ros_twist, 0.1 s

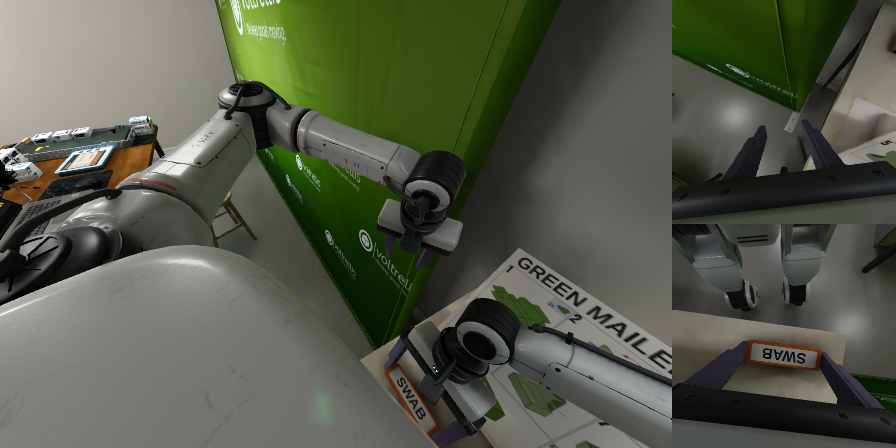R 301 38 815, -20 5 -98, 25 97 0, 119. L 463 203 962, 28 14 -95, 34 -94 -4, 60. Base. Head 48 42. Camera 126 62 1361, 50 55 -67, 74 -67 0

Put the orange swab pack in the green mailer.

right_twist: {linear: {x: 0.000, y: 0.000, z: 0.000}, angular: {x: 0.00, y: 0.00, z: 0.00}}
right_gripper: {position: 0.108}
left_twist: {linear: {x: 0.000, y: 0.000, z: 0.000}, angular: {x: 0.00, y: 0.00, z: 0.00}}
left_gripper: {position: 0.060}
cmd_vel: {linear: {x: 0.000, y: 0.000}, angular: {z: 0.00}}
head: {pan: 0.00, tilt: 0.00}
